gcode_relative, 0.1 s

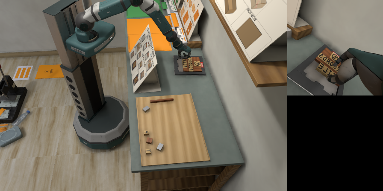R 586 395 89, -4 8 -100, 88 48 0, 20, tips 15 22 125, 15 72 126, 7 43 74. Base. Camera 965 -842 1172, -32 55 -77, 86 51 0

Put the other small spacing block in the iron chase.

G91 G1 X6.0 Y-11.5 Z1.0 A-0.6 B-0.3 C0.0 S21.2
M100 (thumb) 0.0 -1.2 0.0
M100 (index) 0.1 1.2 0.0
